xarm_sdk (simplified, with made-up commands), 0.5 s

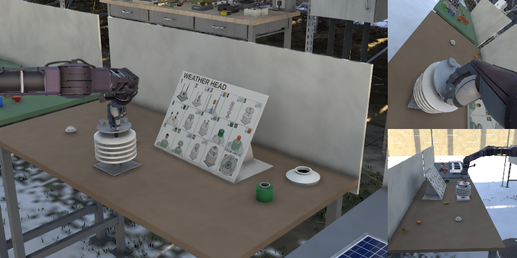R 537 -306 164, 0 -1 -100, 56 83 -1, 19, tips 13 23 104, 20 55 106, 5 55 105, -8 34 55, -18 33 50. Base. Camera -751 -1354 791, 80 47 -36, 50 -87 -1
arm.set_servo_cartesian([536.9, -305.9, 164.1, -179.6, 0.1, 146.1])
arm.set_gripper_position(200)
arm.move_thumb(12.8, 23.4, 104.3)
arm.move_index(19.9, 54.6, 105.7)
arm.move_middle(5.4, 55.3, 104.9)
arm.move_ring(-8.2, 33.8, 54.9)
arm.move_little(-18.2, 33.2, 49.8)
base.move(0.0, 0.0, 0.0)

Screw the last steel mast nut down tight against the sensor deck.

arm.set_servo_cartesian([536.9, -307.2, 164.4, -179.6, -0.1, 130.4])
arm.set_gripper_position(22)
arm.move_thumb(15.7, 48.5, 94.5)
arm.move_index(18.4, 42.8, 101.1)
arm.move_middle(4.4, 43.3, 100.9)
arm.move_ring(-8.1, 33.8, 50.5)
arm.move_little(-16.8, 33.2, 46.7)
base.move(0.0, 0.1, 0.0)
